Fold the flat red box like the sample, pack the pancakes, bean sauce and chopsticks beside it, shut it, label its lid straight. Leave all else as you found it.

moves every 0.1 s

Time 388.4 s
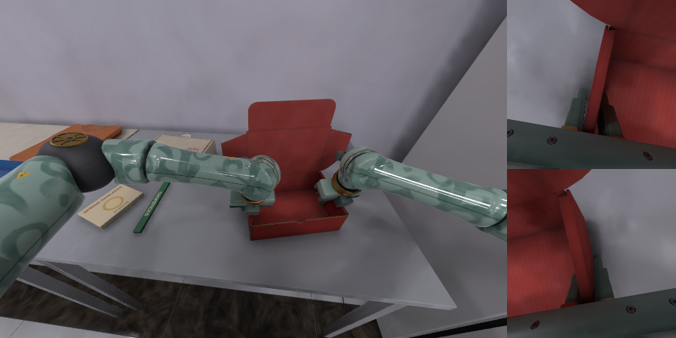C540 R559609337498594535600499509009e617559274 L496608331488592536599509511017e433542302 E500540

L499517501
hold
hold
hold
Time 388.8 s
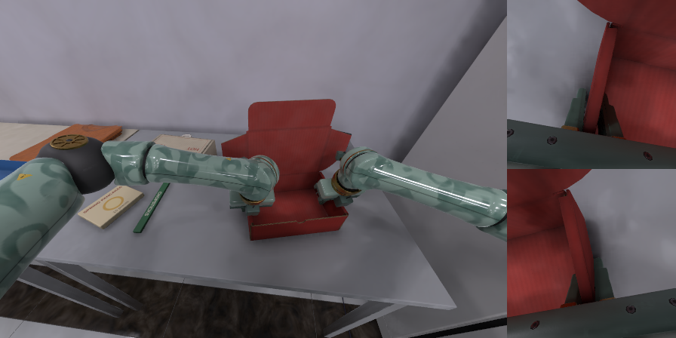C540 R559609337498594535600499509009e617559274 L496609331489593535599507512017e432543302 E500540

L497509501501500503500
L496504501501500505500
L495499501502500507500
L496495501502500508500
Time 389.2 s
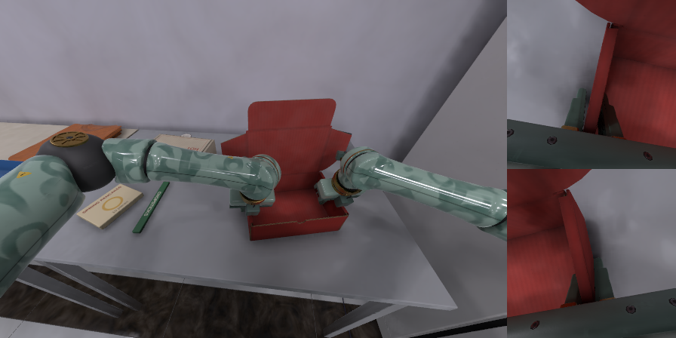C541 R558609336497594535600499509009e617559274 L496608330486593534599511512017e433541302 E500540

L497495502502500507500
hold
L498503501501500502500
L498507501502500501500
